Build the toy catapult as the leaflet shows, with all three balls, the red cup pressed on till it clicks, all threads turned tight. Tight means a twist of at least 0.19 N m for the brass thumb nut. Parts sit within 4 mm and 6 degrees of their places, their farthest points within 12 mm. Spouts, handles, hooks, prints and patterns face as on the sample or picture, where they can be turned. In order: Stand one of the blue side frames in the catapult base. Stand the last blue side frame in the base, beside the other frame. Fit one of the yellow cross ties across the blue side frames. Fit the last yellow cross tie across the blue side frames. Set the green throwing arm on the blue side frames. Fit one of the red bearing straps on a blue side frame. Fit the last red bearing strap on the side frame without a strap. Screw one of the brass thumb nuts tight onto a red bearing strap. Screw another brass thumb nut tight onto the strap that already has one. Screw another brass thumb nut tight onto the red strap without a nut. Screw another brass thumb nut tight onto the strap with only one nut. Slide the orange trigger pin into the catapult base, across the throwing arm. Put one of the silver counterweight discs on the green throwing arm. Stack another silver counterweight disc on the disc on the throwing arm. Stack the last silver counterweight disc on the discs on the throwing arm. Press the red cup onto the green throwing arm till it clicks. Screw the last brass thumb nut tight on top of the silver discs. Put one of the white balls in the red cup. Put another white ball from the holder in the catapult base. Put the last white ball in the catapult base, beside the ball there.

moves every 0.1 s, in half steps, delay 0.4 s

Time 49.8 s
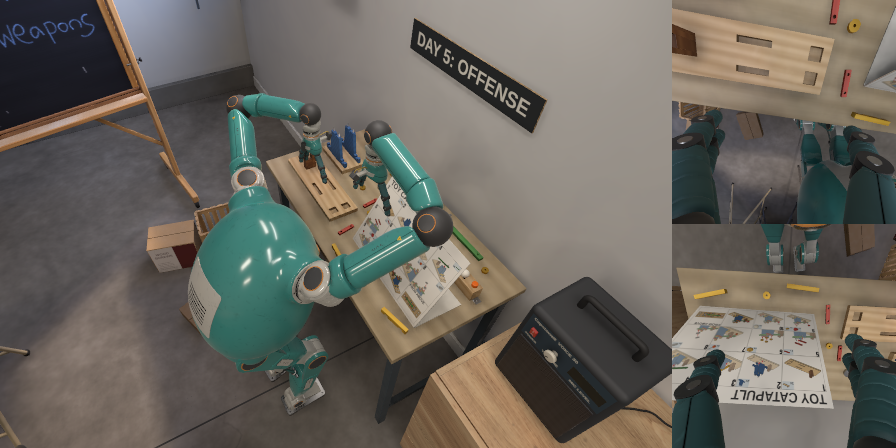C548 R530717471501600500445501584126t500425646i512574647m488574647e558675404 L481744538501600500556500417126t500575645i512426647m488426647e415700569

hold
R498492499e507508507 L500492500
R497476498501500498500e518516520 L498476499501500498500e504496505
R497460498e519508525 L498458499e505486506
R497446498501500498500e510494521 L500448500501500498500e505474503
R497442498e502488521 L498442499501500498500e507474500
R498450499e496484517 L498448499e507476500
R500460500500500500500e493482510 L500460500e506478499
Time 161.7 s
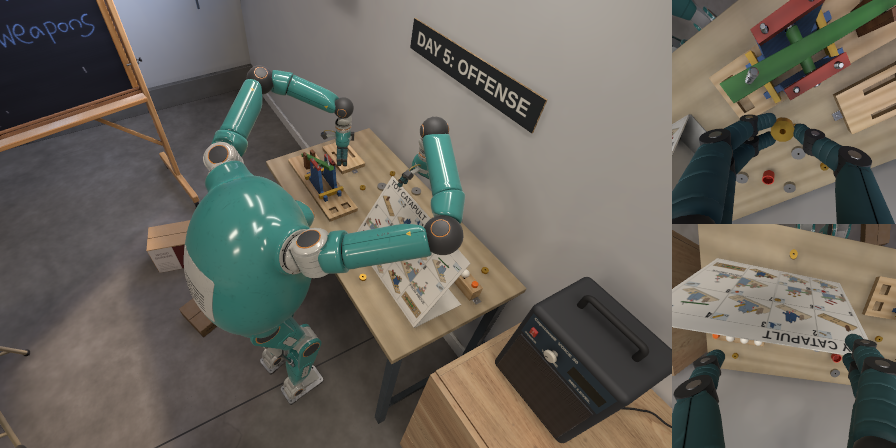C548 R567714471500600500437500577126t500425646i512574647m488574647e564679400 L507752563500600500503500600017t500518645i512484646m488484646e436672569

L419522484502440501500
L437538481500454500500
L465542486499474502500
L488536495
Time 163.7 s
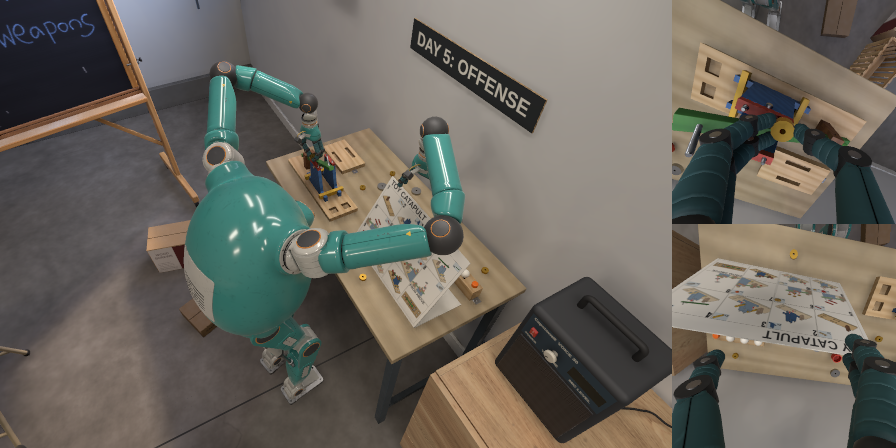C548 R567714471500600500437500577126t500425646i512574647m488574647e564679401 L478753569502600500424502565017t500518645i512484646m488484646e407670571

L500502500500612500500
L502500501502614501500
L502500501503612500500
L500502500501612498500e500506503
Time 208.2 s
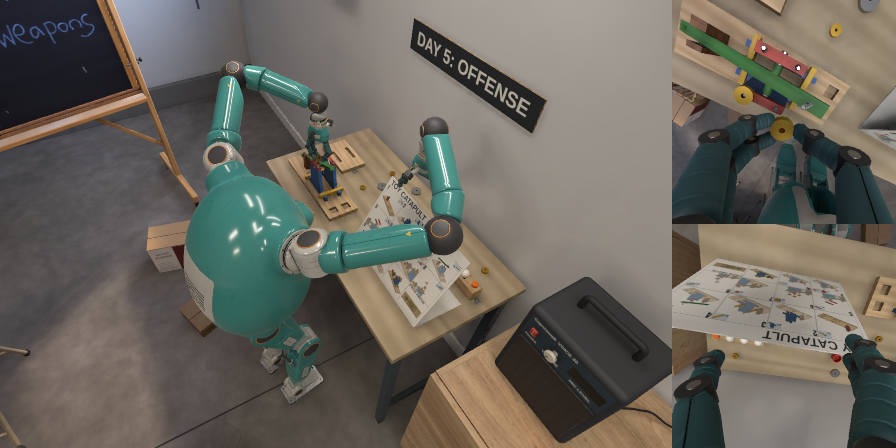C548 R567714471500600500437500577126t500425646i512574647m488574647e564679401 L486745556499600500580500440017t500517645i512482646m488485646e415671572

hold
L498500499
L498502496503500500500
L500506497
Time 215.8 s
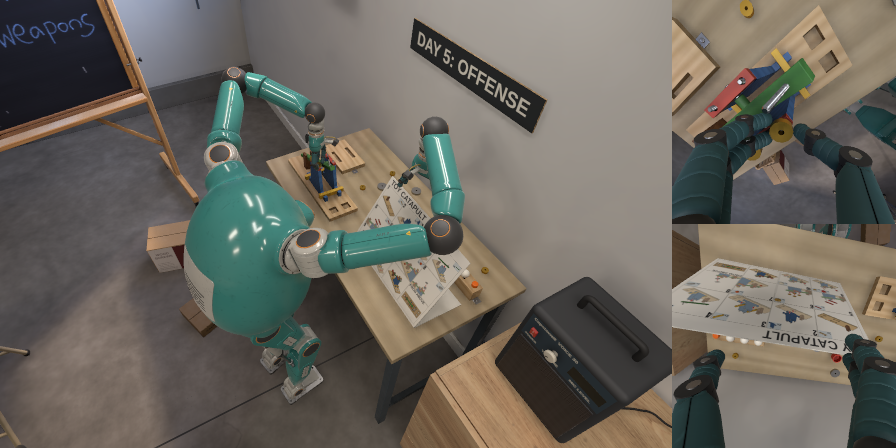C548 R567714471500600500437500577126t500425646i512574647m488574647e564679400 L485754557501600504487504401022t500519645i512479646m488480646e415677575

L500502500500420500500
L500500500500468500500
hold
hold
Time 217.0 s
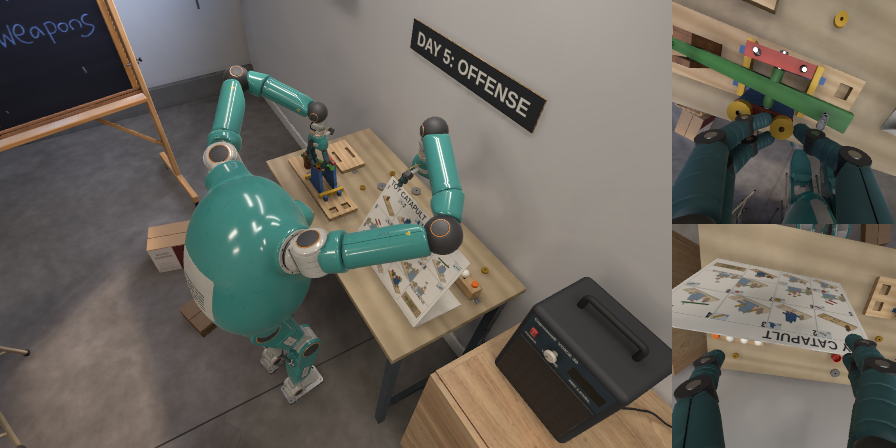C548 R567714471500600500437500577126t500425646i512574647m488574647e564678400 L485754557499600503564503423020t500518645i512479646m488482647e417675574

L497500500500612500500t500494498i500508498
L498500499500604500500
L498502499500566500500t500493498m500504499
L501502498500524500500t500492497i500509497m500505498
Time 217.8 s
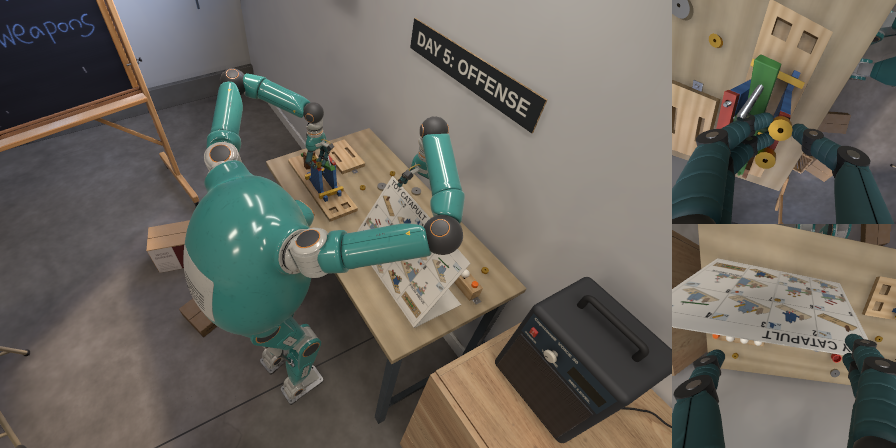C548 R567714471500600500437500577126t500425646i512574647m488574647e564679400 L484754557503600503433504426017t500516645i512480646m488483646e413679575

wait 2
L501500498500496500500t500493498i500508498m500505499
L503500497500484500500t500497499i500503499m500502499
L503500497500444500500t500501500i500499500m500499500
L504498498500404500500t500502500i500498500m500498500
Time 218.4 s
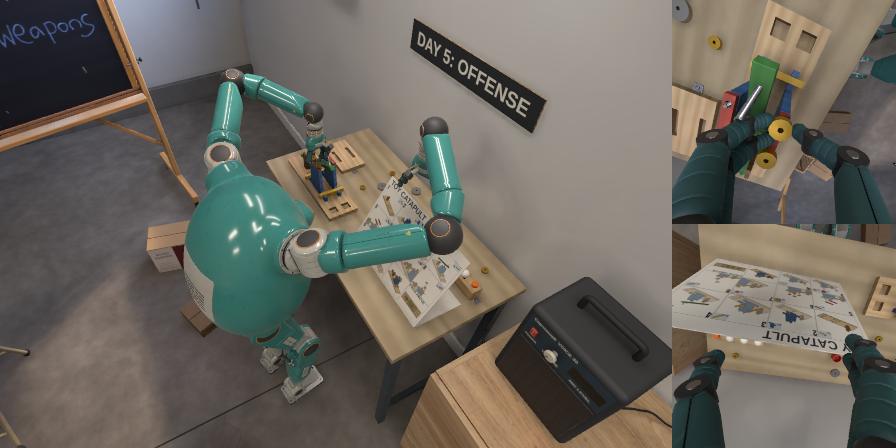C548 R567714471500600500437500577126t500425646i512574647m488574647e564679400 L484754557503600503432504426017t500516645i512481646m488483646e413679575

L503498500500386500500t500502500i500497500e511490496
L503500500500382500500i500499500
L503500500500380500500i500501500
L502502501500380500500e508490497
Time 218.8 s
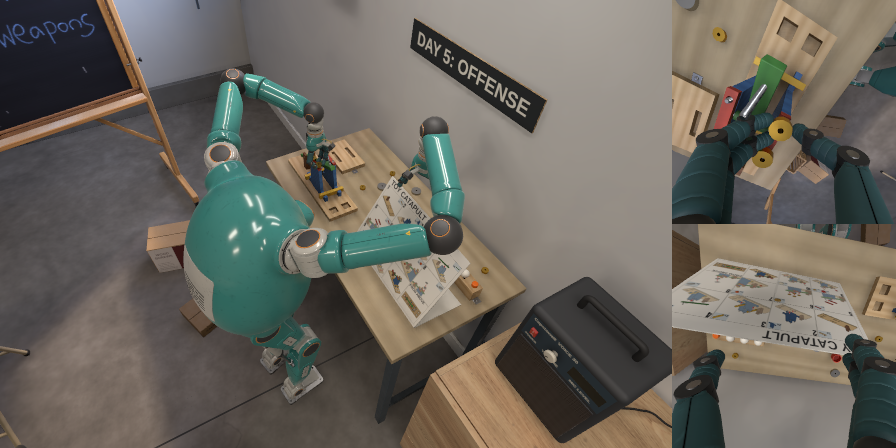C548 R567714471500600500437500577126t500425646i512574647m488574647e564679400 L484754557502600503447504415019t500517645i512481646m488481646e414679575

L503500503500380500500
L503498503500390500500t500502500
L500500500500430500500
L500500500
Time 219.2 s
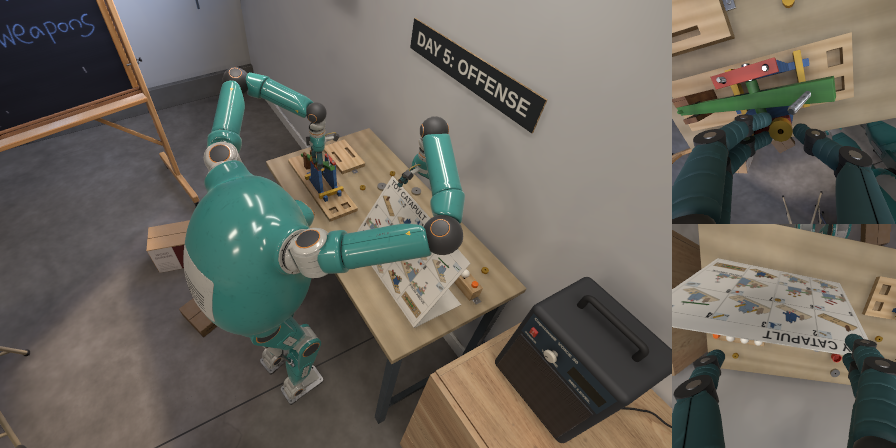C548 R567714471500600500437500577126t500425646i512574647m488574647e564678400 L485754557500600504531503405022t500519645i512479646m488480646e416677575

L500500500500496500500
hold
hold
L500500500500510500500t500497500i500503500m500503500
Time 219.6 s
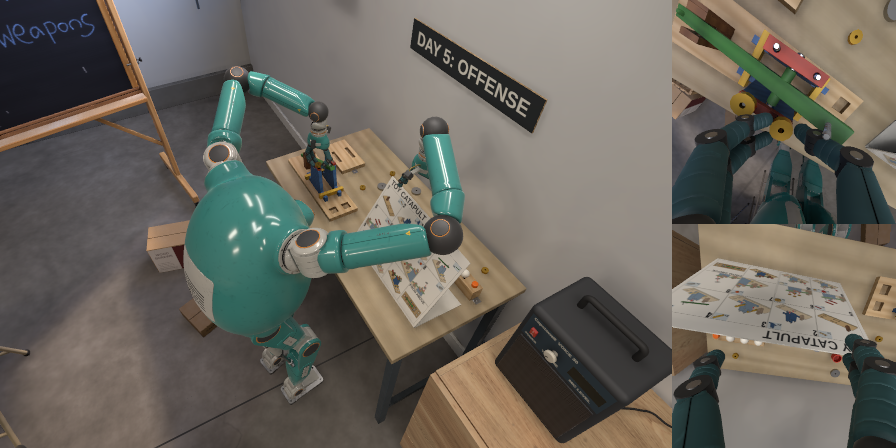C548 R567714471500600500437500577126t500425646i512574647m488574647e564678400 L485754557498600502587503451023t500520645i512480646m488480646e417676574

L500500500500524500500t500498500i500501500m500501500
L500502500500560500500t500495499i500504499m500503499e497498500
L498502499500596500500t500493497i500506498m500505498
L497502497500612500500t500497499i500503499m500502500
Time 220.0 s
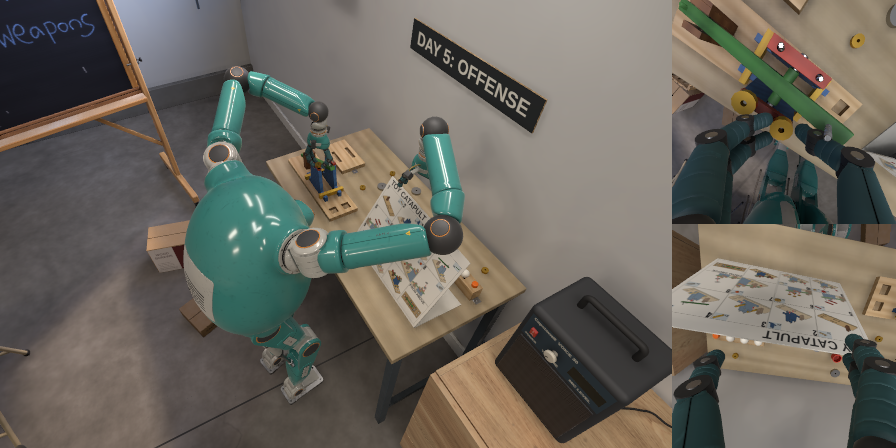C548 R567714471500600500437500577126t500425646i512574647m488574647e564678400 L485754557498600502588503452023t500521645i512480646m488480646e417676574

L497500497500616500500t500497499i500505499m500502500e490504502
L498500499500616500500t500497499
L498500499500616500500t500495499i500507498m500504499
L497502500500618500500i500508498
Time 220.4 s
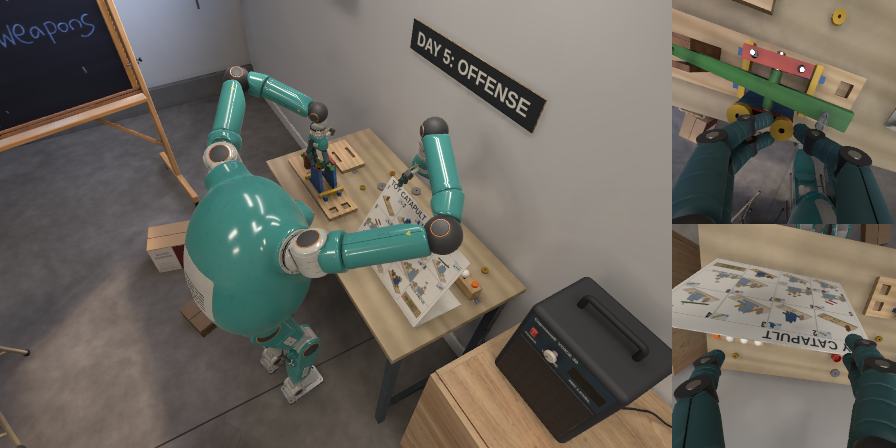C548 R567714471500600500437500577126t500425646i512574647m488574647e564679400 L485754557499600503560503420018t500517645i512481646m488483645e417676574

L497502500500610500500t500494498m500505498e492504501
L500500500500568500500t500493497i500509497m500506498
L501500498500524500500t500492497m500506498
hold
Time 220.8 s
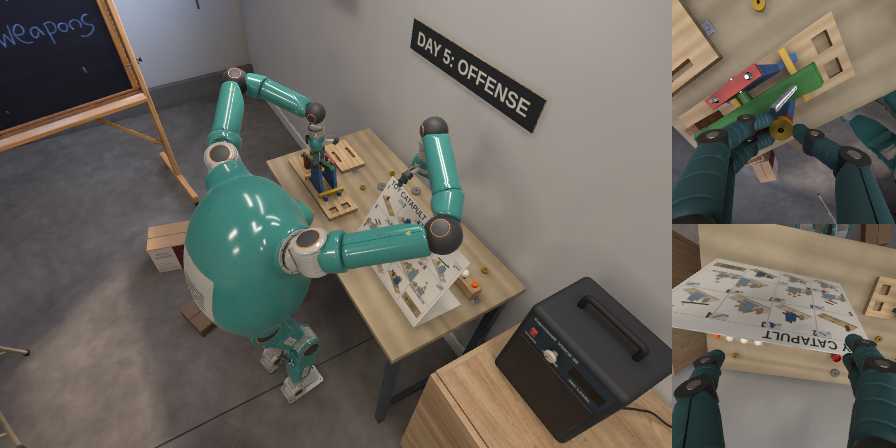C548 R567714471500600500437500577126t500425646i512574647m488574647e564678400 L485754557501600504479504402018t500517644i512481646m488483646e415678575

hold
L501500498499496502500t500494498i500506498m500504499
L501500498499484502500t500498500i500502500m500501500
L503500497498444499500t500501500i500499500m500499500
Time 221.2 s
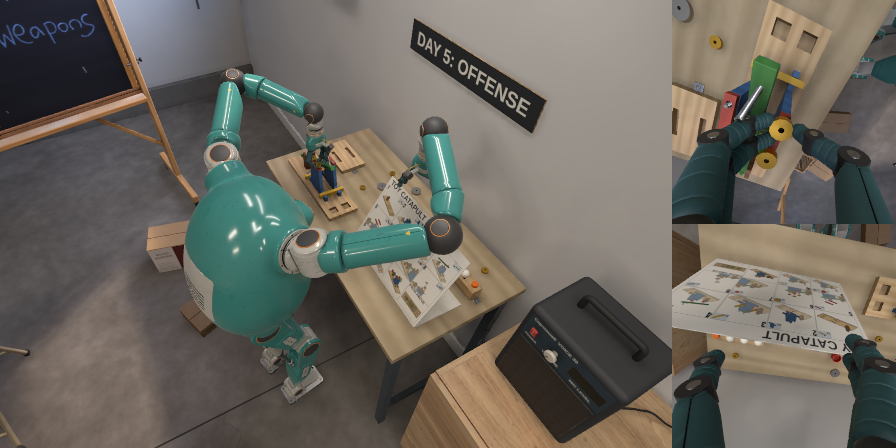C548 R567714471500600500437500577126t500425646i512574647m488574647e564678400 L484754557503600503432504426017t500516644i512482646m488484646e413679575

L504500498500402500500t500502500i500498500m500498500
L504500498500384500500e513492498
L503498500500380500500
L503498500500382500500e508490497
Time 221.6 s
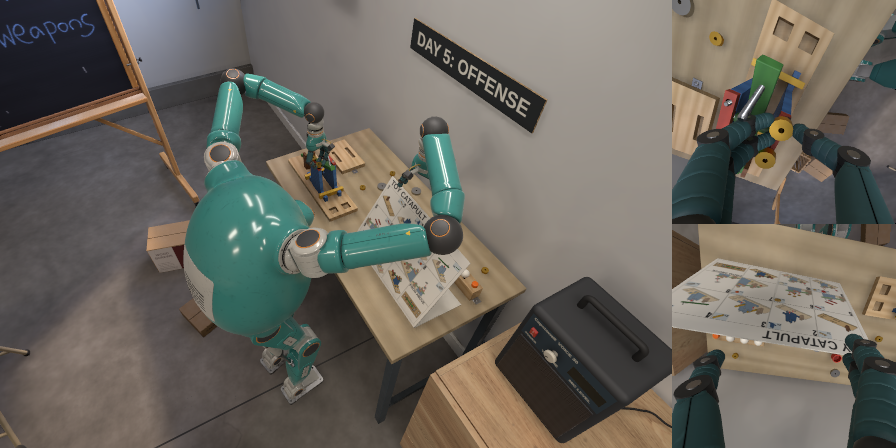C548 R567714471500600500437500577126t500425646i512574647m488574647e564678400 L484754557502600503440504420018t500517645i512481646m488483646e413679575

L503498500500380500500
L502500501500380500500i500501500
L502504501500390500500m500502499e508492497
L502502501500432500500
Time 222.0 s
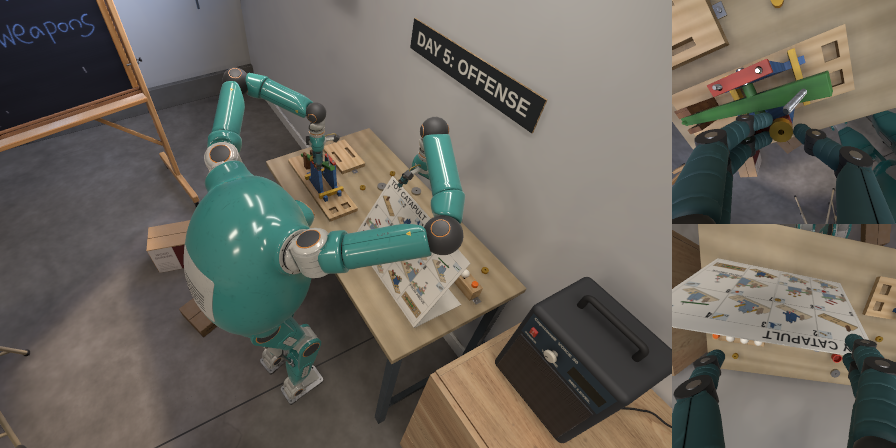C548 R567714471500600500437500577126t500425646i512574647m488574647e564679400 L485754557500600503520503402022t500519645i512480646m488480646e415678575

L502498501500474500500m500501500
hold
hold
L501500498500510500500t500498501i500504501m500503501
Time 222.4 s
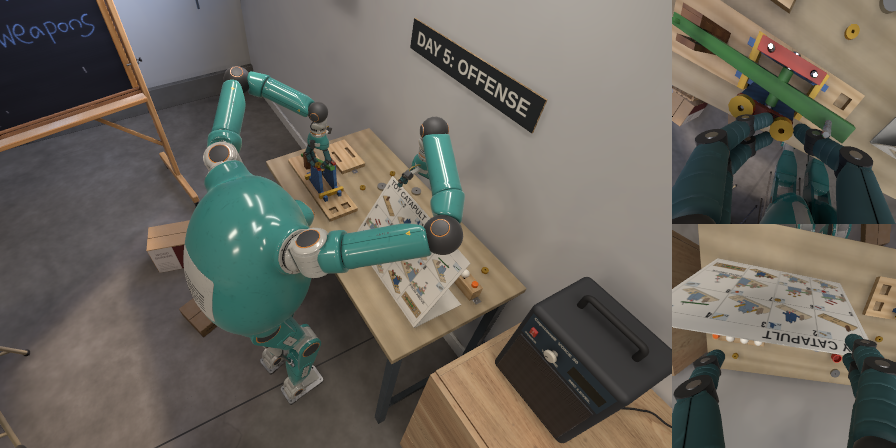C548 R567714471500600500437500577126t500425646i512574647m488574647e564678400 L485754557498600502585503448021t500519645i512480646m488481646e417676574

L500500497500526500500t500499500i500502500m500501500
L498502499500560500500t500495498i500505498m500504499
L498504499500596500500t500492497i500507497m500505498
L497502497500614500500e493504502
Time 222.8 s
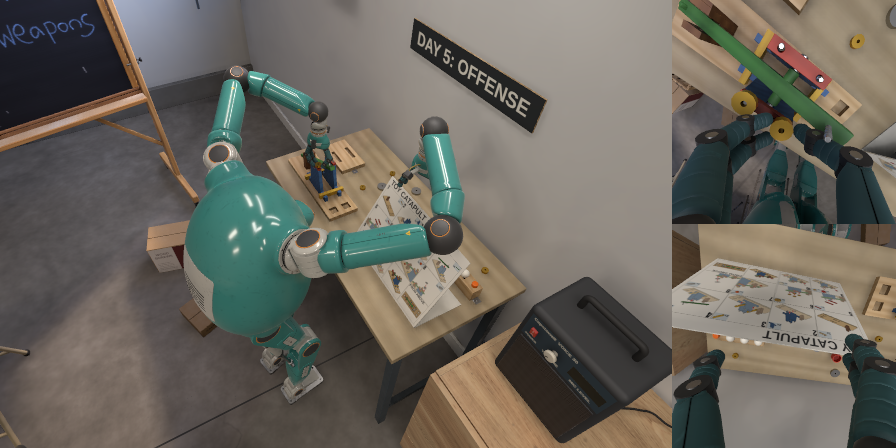C548 R567714471500600500437500577126t500425646i512574647m488574647e564678400 L485754557498600502588503452021t500519645i512480646m488481646e417676574

L497502497500616500500t500494499
L498500499500616500500t500494498i500507498m500505498
L497500500500618500500t500495498e490506502
L497502500500616500500t500494498i500508498m500506498
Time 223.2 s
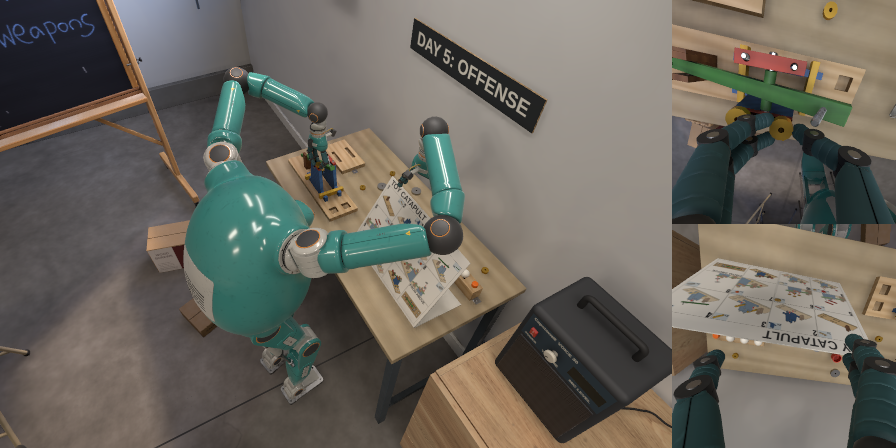C548 R567714471500600500437500577126t500425646i512574647m488574647e564678400 L485754557499600503551503414017t500516644i512481646m488483646e417677575

L498502499500608500500t500496498i500507498m500505499
L500500500500568500500t500494498
L501502498500524500500t500493498i500508498m500506499
L501502498t500492497m500507498
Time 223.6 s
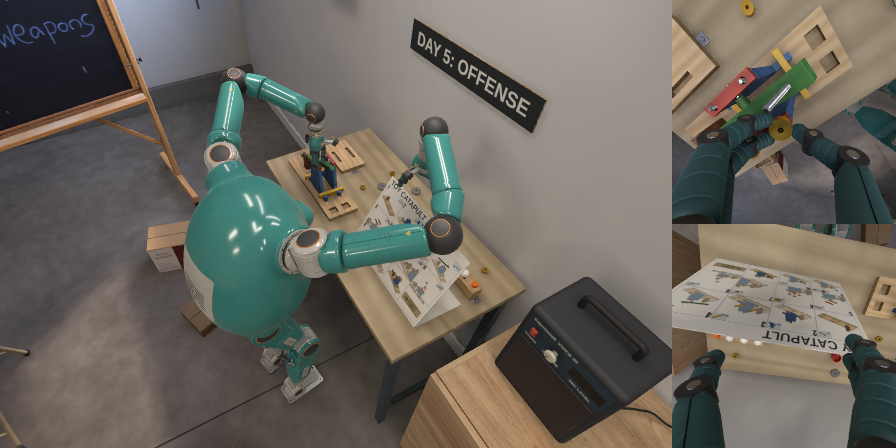C548 R567714471500600500437500577126t500425646i512574647m488574647e564679400 L485754557502600504467504406017t500516645i512481646m488483646e415678575

hold
L500500500500500500500
hold
hold
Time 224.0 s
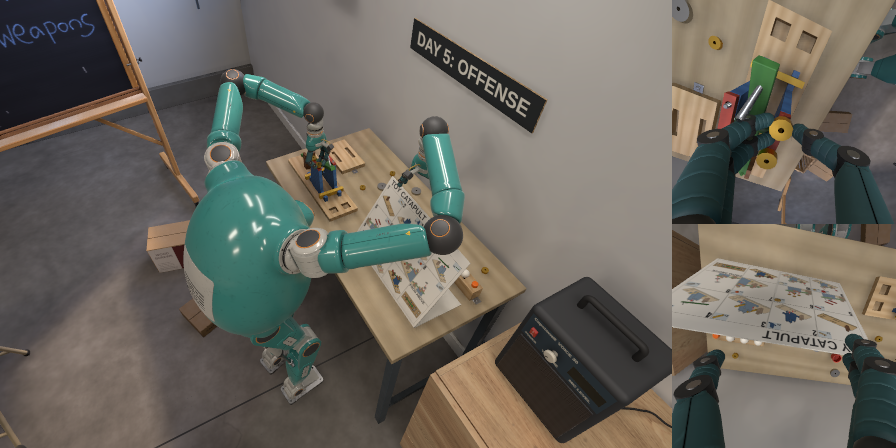C548 R567714471500600500437500577126t500425646i512574647m488574647e564679400 L484754557503600503432504427017t500516645i512482646m488483646e413680576

hold
L501500498500494500500t500493498i500507498m500506498
L503502497500482500500t500497499i500503499m500502499
L503500497500446500500t500501500i500499500m500499500
L503500497497406500500t500502500i500498500m500498500
L504500498498384499500t500502500i500498500m500498500e511490496
L503500500500380500500i500498500
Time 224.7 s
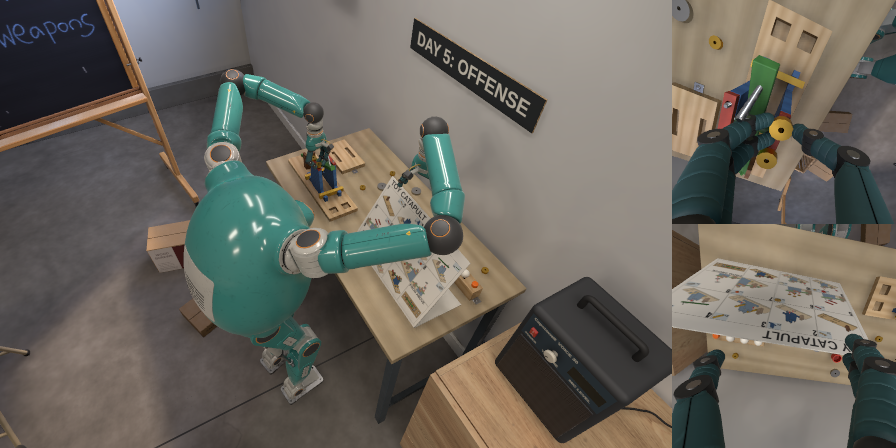C548 R567714471500600500437500577126t500425646i512574647m488574647e564679400 L484754557503600503433504426017t500516645i512481646m488483646e413680575

L503498500500380500500t500501500i500499500
L502500501500380500500e511492496
L502500501500380500500
L503500503500390500500
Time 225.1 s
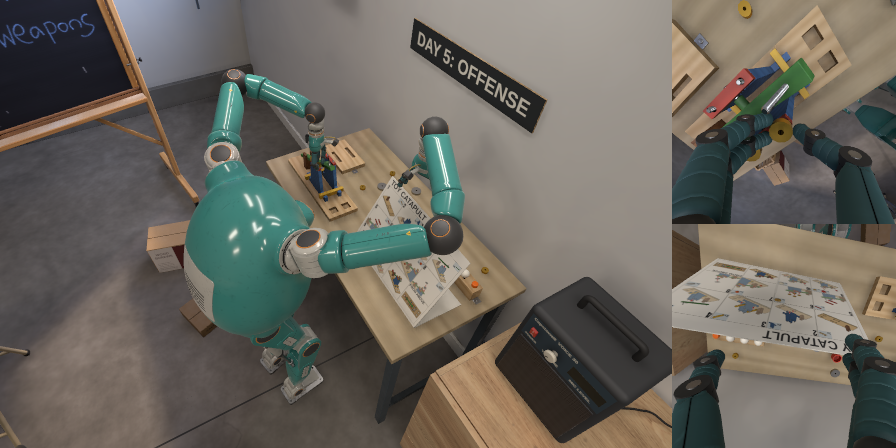C548 R567714471500600500437500577126t500425646i512574647m488574647e564679400 L485754557501600503487503401021t500518645i512480646m488480646e415679575

L502500501500430500500
L500500500500474500500t500501500
hold
hold
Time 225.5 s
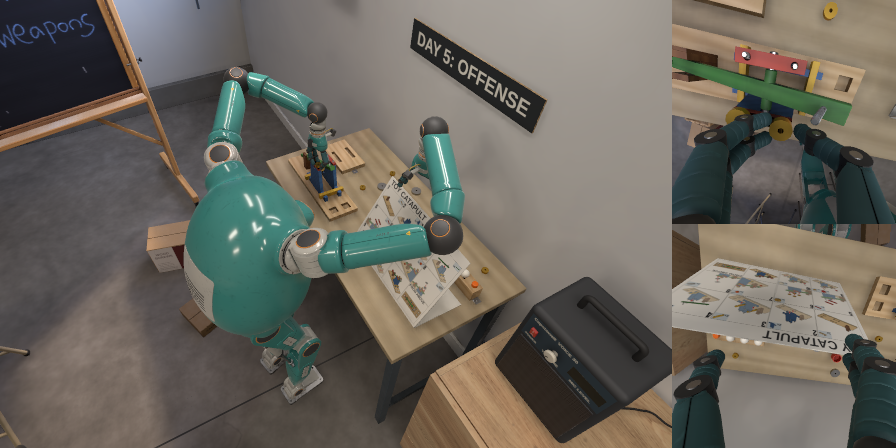C548 R567714471500600500437500577126t500425646i512574647m488574647e564679400 L485754557499600503569503427023t500519645i512479647m488480646e417677575

L500500500500510500500t500498500i500504500m500503500
L500500500500524500500t500499500i500502500m500501500e501496498
L500502500500558500500t500495499i500504499m500504499
L498502499500592500500t500492497i500506498m500506498
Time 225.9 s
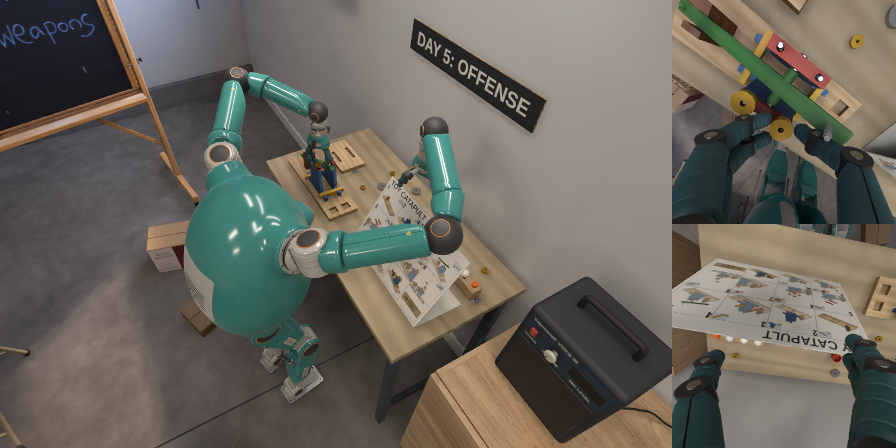C548 R567714471500600500437500577126t500425646i512574647m488574647e564679400 L486754557498600502588503452023t500520645i512479647m488480646e417677575

L498502499500608500500e492508503
L498502499500610500500t500496498i500505498m500502499
L498500499500612500500t500495499i500507498m500504499e492502501
L497500500500612500500
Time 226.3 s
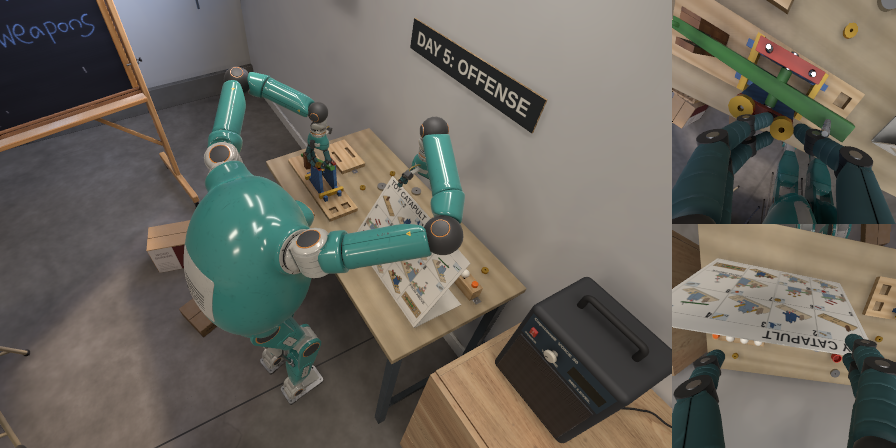C548 R567714471500600500437500577126t500425646i512574647m488574647e564679401 L485754557499600503575503434020t500518645i512480647m488481646e417677575

L497500500500614500500
L498502499500604500500
L498500499500566500500
L501500498500524500500t500494498i500507498m500505499
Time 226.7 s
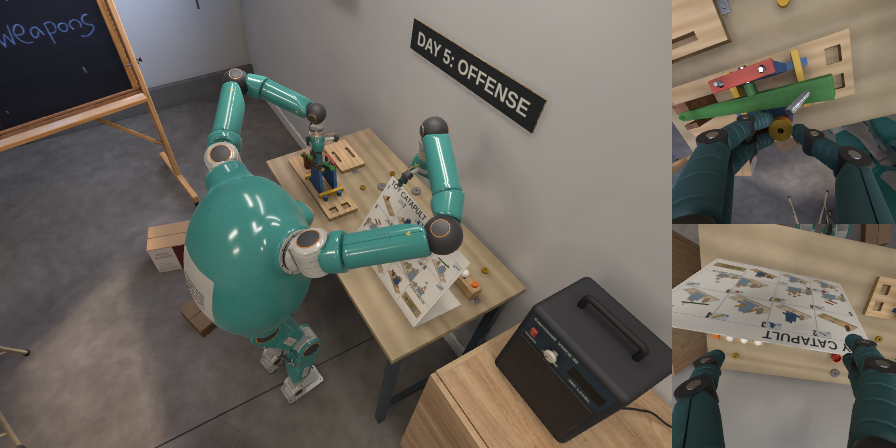C548 R567714471500600500437500577126t500425646i512574647m488574647e564679400 L485754557501600504504504400018t500516644i512480646m488482646e415678575

Lt500492497i500508498m500506498
hold
Lt500494498i500506499m500505499
L501502498500496500500t500498500i500502500m500501500
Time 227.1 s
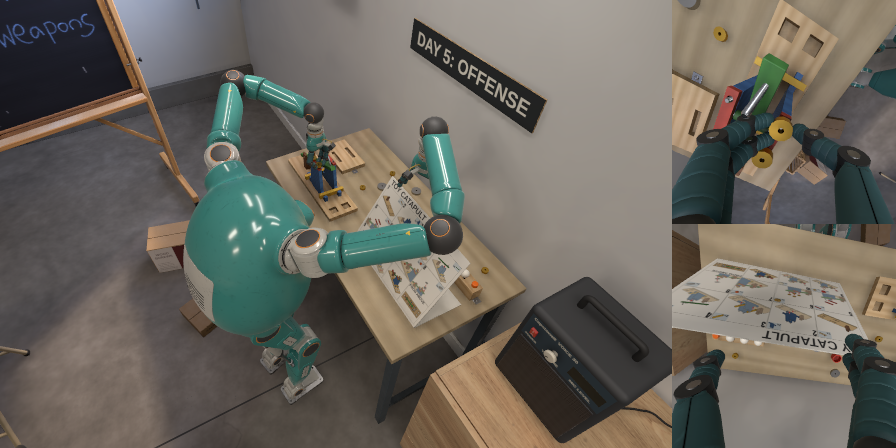C548 R567714471500600500437500577126t500425646i512574647m488574647e564678400 L484754557503600503439504421018t500517645i512481646m488483646e413680576

L501500498500484500500t500501500i500499500m500499500e504494498
L503500497500446500500t500502500i500497500m500498500
L504500498500408500500e511488496
L503498500500388500500t500501500
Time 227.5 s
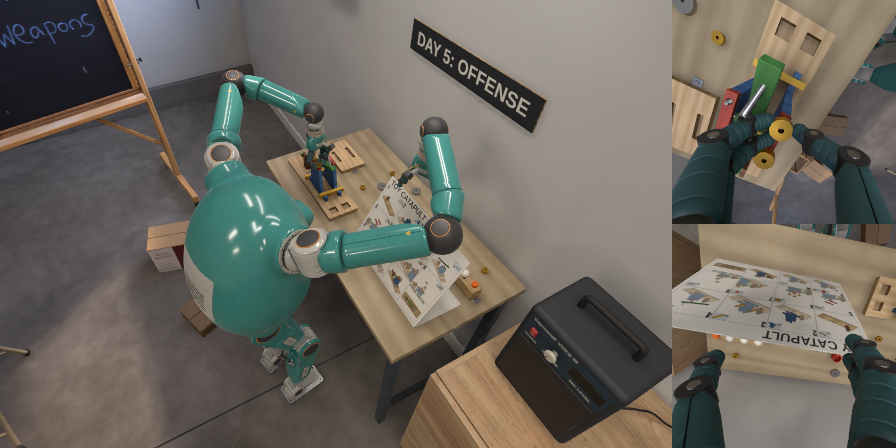C548 R567714471500600500437500577126t500425646i512574647m488574647e564678400 L484754557503600503437504422017t500517645i512481646m488483646e413680576

L503498500500386500500i500499500
L503500500500386500500i500501500
L502500501500384500500m500501499e508490497
L502500501498384499500
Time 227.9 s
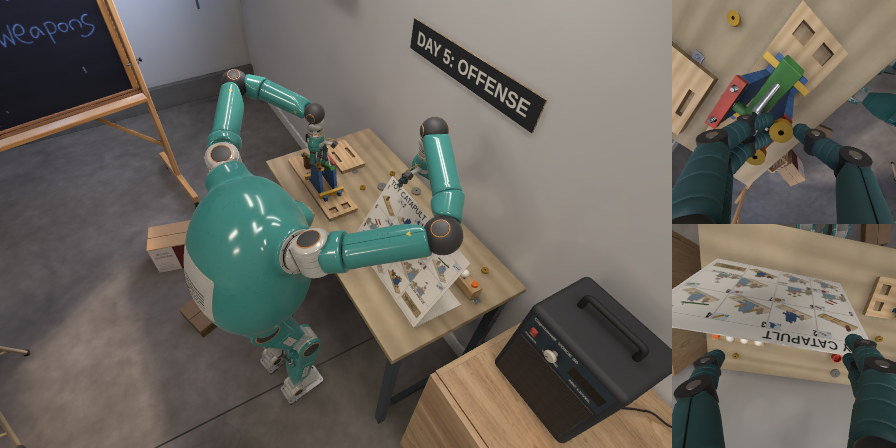C548 R567714471500600500437500577126t500425646i512574647m488574647e564679400 L485754557502600504471504405022t500519645i512480646m488480646e414679575

L503500503500394500500
L502500501500434500500
L500500500500476500500
hold
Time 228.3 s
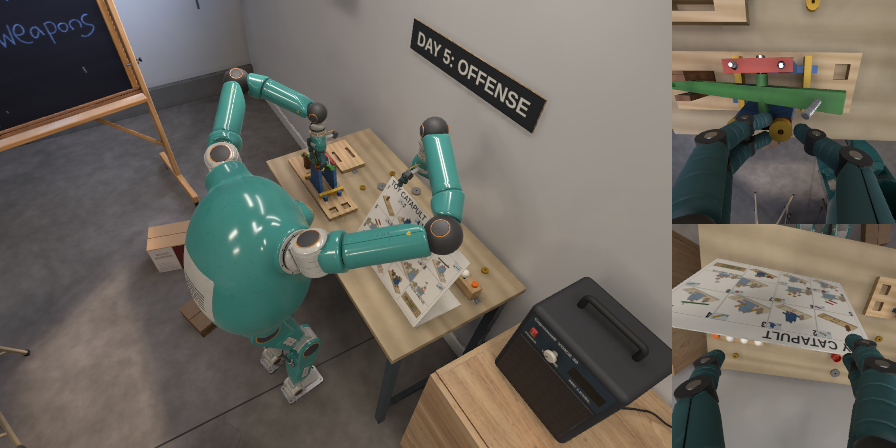C548 R567714471500600500437500577126t500425646i512574647m488574647e564679400 L485754557499600503553503415022t500519645i512480646m488480646e417677575

hold
L500500500500508500500t500498500i500504500m500502501
L500500500500524500500m500503501
L498502499500558500500e498496499
